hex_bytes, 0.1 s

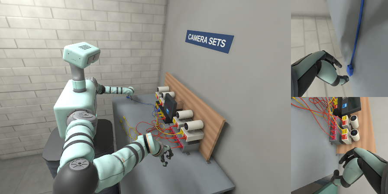R 142 586 420, 40 87 -28, 57 0 82, 11, tips 14 22 91, 15 56 92, 5 36 62. L -161 748 1368, -58 71 41, -57 0 -82, 17, tips 13 -19 104, 13 -60 105, 5 -36 63. Base. Camera 779, 2 48 87, 100 -5 0

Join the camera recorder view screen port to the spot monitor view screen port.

800800800800800800DD380080080080080080080080080082B7FD829800800800D217F97D97FF80580D800800800800800800800
